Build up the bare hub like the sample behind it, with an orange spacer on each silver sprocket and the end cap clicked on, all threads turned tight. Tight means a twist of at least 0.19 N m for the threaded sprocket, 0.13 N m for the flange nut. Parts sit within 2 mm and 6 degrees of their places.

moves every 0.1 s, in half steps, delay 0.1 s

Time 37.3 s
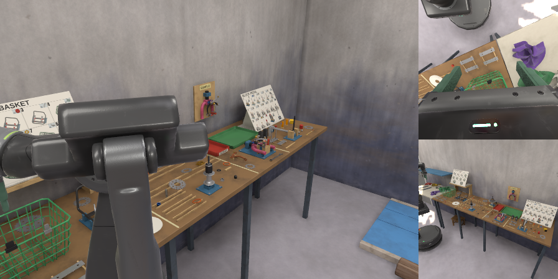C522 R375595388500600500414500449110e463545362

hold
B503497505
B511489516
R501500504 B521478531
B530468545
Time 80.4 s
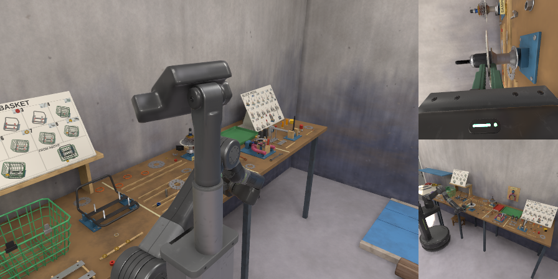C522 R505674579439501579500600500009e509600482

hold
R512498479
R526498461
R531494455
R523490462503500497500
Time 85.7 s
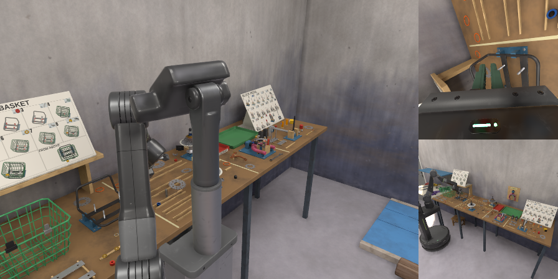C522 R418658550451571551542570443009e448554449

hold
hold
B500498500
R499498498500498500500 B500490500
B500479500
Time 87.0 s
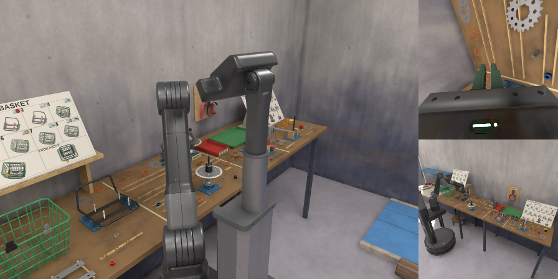C522 R449659585451571551542570443009e478555485

B501436500
B501440499
B500446499
B500453500
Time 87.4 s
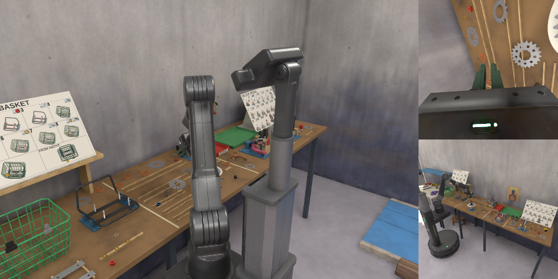C522 R466659606451571551542570443009e495554505

B500461500
B500470500
B500481500
B500491500
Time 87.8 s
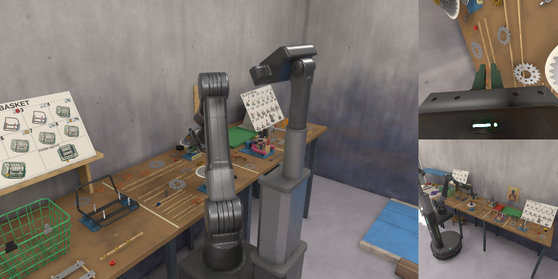C522 R476659616451571551542570443009e504554516

hold
hold
hold
hold
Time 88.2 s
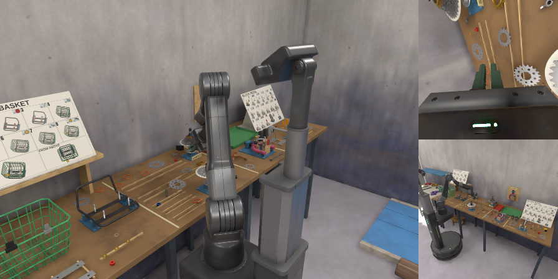C522 R475659616451571551542570443009e504554516

hold
hold
hold
R492478496
R481458494500500500540
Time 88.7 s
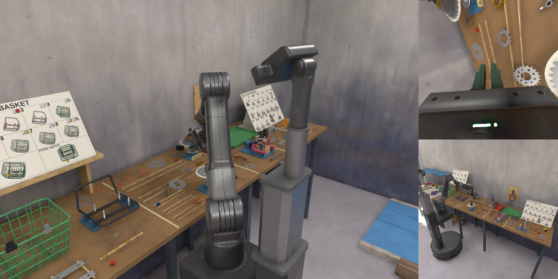C522 R476658617451571551542570443009e504554515

R455456486497500497540
R429470481491500493540
R405490477486498490540
R389506474481498488535
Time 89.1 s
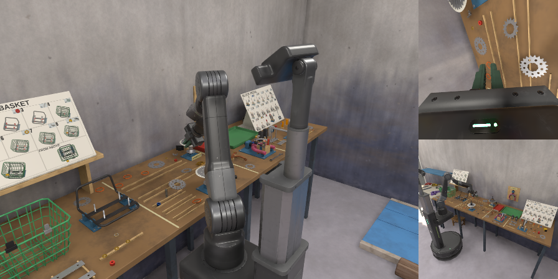C522 R464651614453575547545566440028e499553510

R383520470478498485500
R382528468475498483500
R384534467472498482500
R385538469472496482500
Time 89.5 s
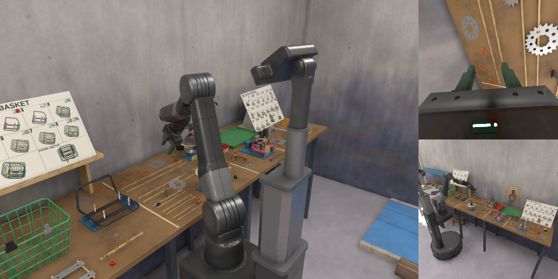C522 R438656608462587532553548430052e484557514

R387540468472496482500
R389544468472498482500
R391546469472498482500
R394550470475496483500
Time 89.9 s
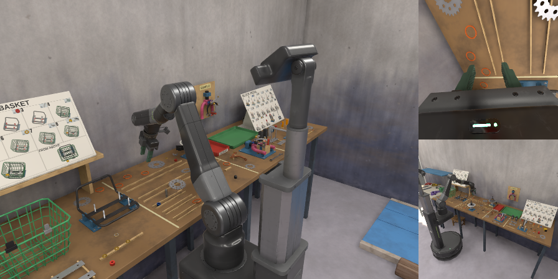C522 R413665601476596511560524424052e466569523

R398556471476496487500
R405562472479498488500
R424564478484500491500
R443562484489498493500
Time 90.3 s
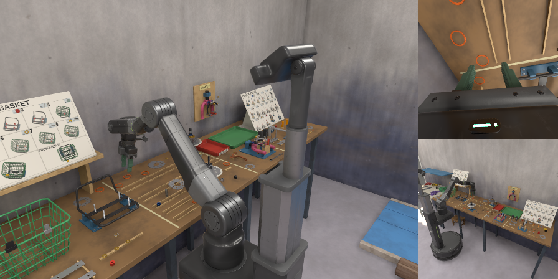C522 R391679595487599494563504422052e449587529

R467556491
R485546495
R497524499
R500508500
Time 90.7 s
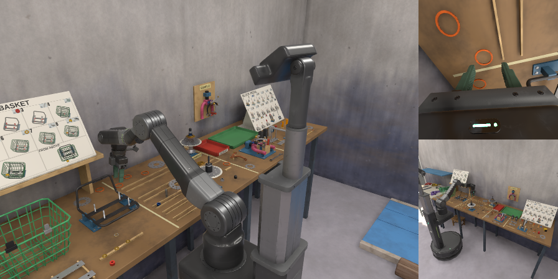C522 R385690593489599491564500423052e443595531

hold
hold
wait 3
R504498499
hold
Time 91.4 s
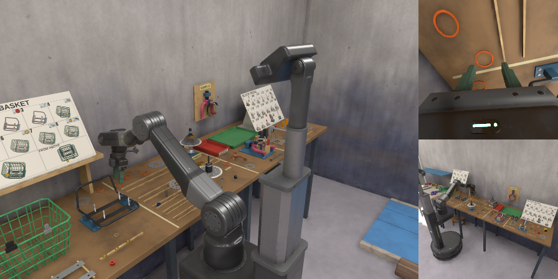C522 R385690594488599491564500423052e443595531

hold
hold
R498504501500516500500
R493512505500534500500
R491516505500544500500
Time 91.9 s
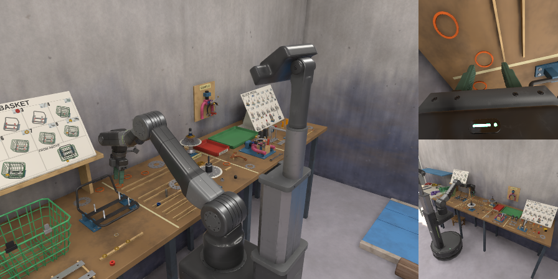C522 R385691594488599492557500418052e443595531

R492518507500544500500
R495520504500528500500
R498522501500512500500
R502518499
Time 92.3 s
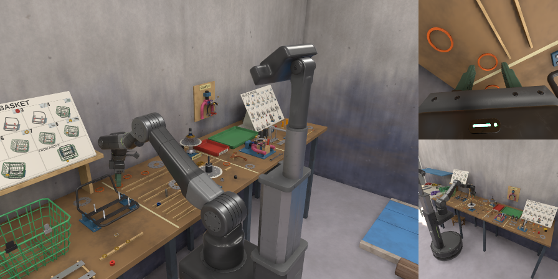C522 R383696595486599495534500406052e442597532

R502512499
hold
R501500497500500500479
hold
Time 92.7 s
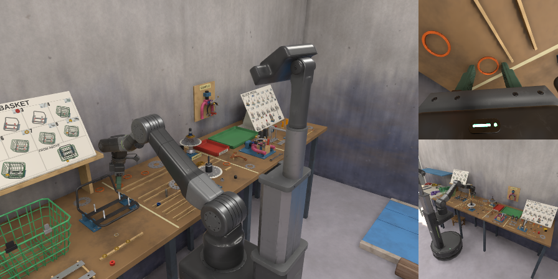C522 R383698595486599495533500406052e442598532

hold
hold
hold
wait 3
R502494499
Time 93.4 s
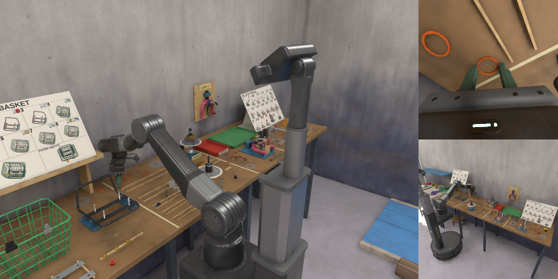C522 R383698595486599495533500406041e442598532

R502484499
R506466498
R514452497
R533442497500504500500
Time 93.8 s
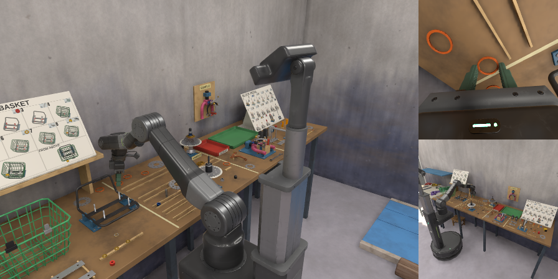C522 R384692595486599495533500406041e444594531

R551436494500506500500
R572430493500508500500
R591428493500512500500
R604430493499514498500
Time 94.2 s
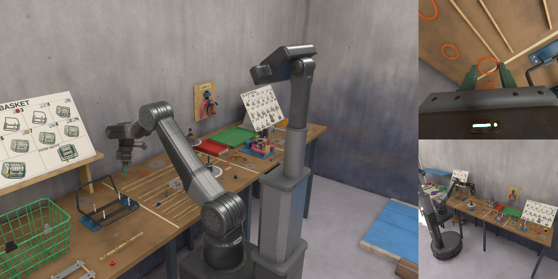C522 R399677594485599496527500404041e455579527

R607436491499516498500
R609442491499516498500
R611444490499518498500
R614446491499520498500
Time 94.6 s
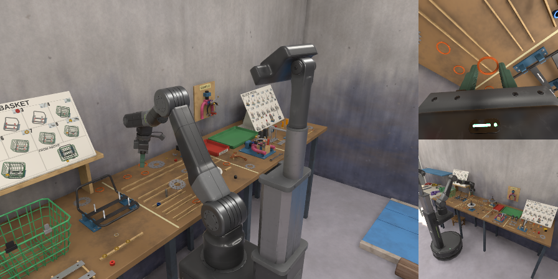C522 R423664593486599498514500401041e471565520

R616448490501520497500
R616450490502520499500
R615452489500520500500
R617456490499518498500
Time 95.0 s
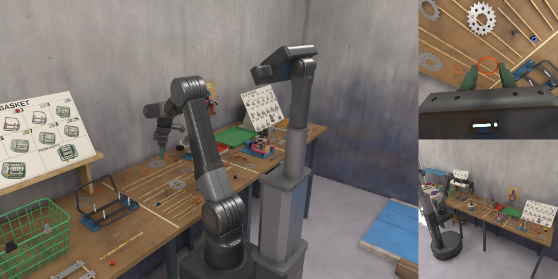C522 R448654591485599501499500400041e486556512

R617458490499518498500
R617462490499518498500
R619466489500516500500
R617472490500512500500
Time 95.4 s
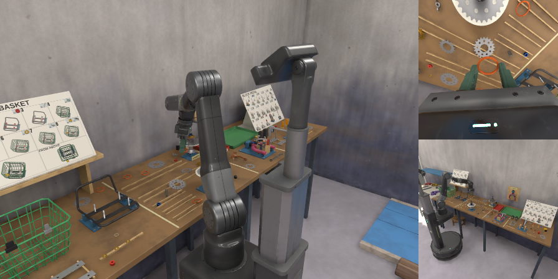C522 R474645589486599502486500401041e499550504

R611482490499512498500
R595502492499508498500
R574520493499504498500
R545534496
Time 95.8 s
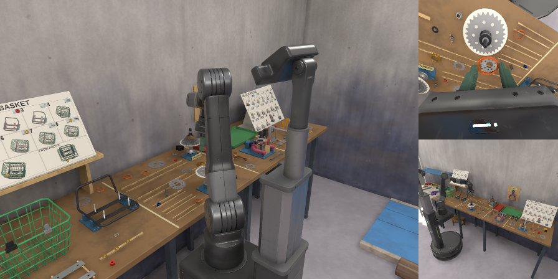C522 R495645588486599503480500402041e505549501

R520546497
R506550498502500499500
R499550498
R499548498
